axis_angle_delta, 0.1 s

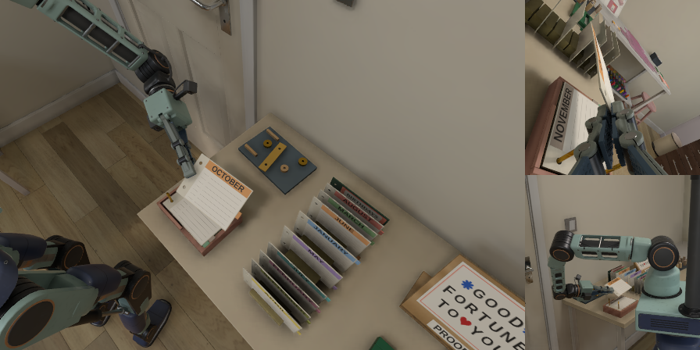R 329 -314 121, -70 -67 -24, -44 14 89, 2. Base. Camera 56 -579 676, 49 17 -86, 35 -94 2

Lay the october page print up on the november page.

position: -0.6 1.6 -0.3; rotation: 0.49 0.86 -0.11 9.5; gripper: 0.0
base: 0.0 0.0 0.0
